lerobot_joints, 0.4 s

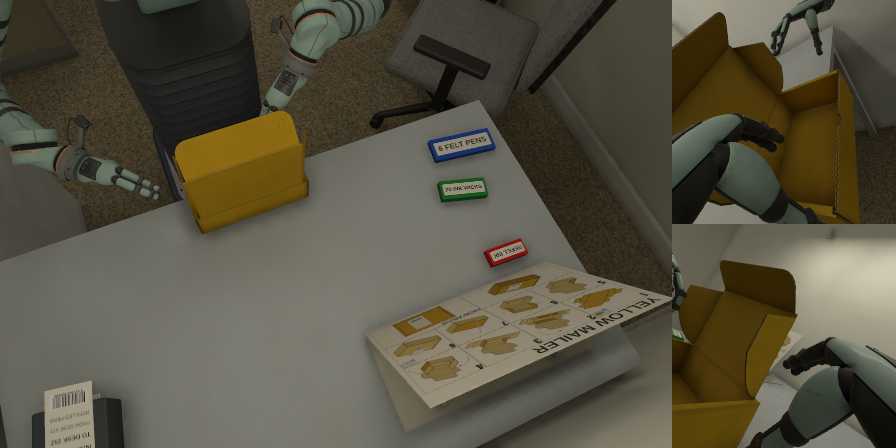R joints 7 40 -8 117 92 -38 -12, 463 -170 922, 33 64 -69, 68 35 64, 81, tips 12 -11 103, 17 87 105, 4 90 106. L joints 32 40 -21 128 89 -99 40, 406 109 933, -6 -12 -99, -64 77 -5, 81, tips 13 10 103, 18 -89 104, 3 -89 105. Torso joints 245. Base. Camera 958 -45 1760, -32 20 -93, 39 92 6
{"right_j1.pos": 6.9, "right_j2.pos": 39.5, "right_j3.pos": -7.7, "right_j4.pos": 117.0, "right_j5.pos": 92.2, "right_j6.pos": -38.3, "right_j7.pos": -11.5, "right_grip.pos": 100, "right_thumb_x.pos": 12.4, "right_thumb_y.pos": -10.6, "right_thumb_z.pos": 103.2, "right_index_x.pos": 17.5, "right_index_y.pos": 87.4, "right_index_z.pos": 104.8, "right_middle_x.pos": 3.8, "right_middle_y.pos": 89.9, "right_middle_z.pos": 105.5, "left_j1.pos": 32.4, "left_j2.pos": 40.4, "left_j3.pos": -21.4, "left_j4.pos": 127.8, "left_j5.pos": 88.9, "left_j6.pos": -98.5, "left_j7.pos": 39.9, "left_grip.pos": 100, "left_thumb_x.pos": 13.0, "left_thumb_y.pos": 10.3, "left_thumb_z.pos": 103.3, "left_index_x.pos": 18.0, "left_index_y.pos": -88.8, "left_index_z.pos": 104.0, "left_middle_x.pos": 3.2, "left_middle_y.pos": -89.4, "left_middle_z.pos": 105.1, "t1.pos": 245.0, "forward.pos": 0.0, "left.pos": 0.0, "turn_left.pos": 0.0}

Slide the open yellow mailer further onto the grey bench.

{"right_j1.pos": 8.0, "right_j2.pos": 38.2, "right_j3.pos": -8.9, "right_j4.pos": 119.8, "right_j5.pos": 73.0, "right_j6.pos": -44.7, "right_j7.pos": 16.0, "right_grip.pos": 100, "right_thumb_x.pos": 12.1, "right_thumb_y.pos": -10.2, "right_thumb_z.pos": 103.4, "right_index_x.pos": 17.5, "right_index_y.pos": 88.2, "right_index_z.pos": 104.7, "right_middle_x.pos": 3.1, "right_middle_y.pos": 89.8, "right_middle_z.pos": 105.7, "left_j1.pos": 26.3, "left_j2.pos": 39.9, "left_j3.pos": -16.7, "left_j4.pos": 129.9, "left_j5.pos": 82.7, "left_j6.pos": -96.2, "left_j7.pos": 51.2, "left_grip.pos": 100, "left_thumb_x.pos": 12.9, "left_thumb_y.pos": 10.4, "left_thumb_z.pos": 102.9, "left_index_x.pos": 18.1, "left_index_y.pos": -89.7, "left_index_z.pos": 104.2, "left_middle_x.pos": 3.1, "left_middle_y.pos": -89.6, "left_middle_z.pos": 105.1, "t1.pos": 244.8, "forward.pos": 0.0, "left.pos": 0.0, "turn_left.pos": 0.0}
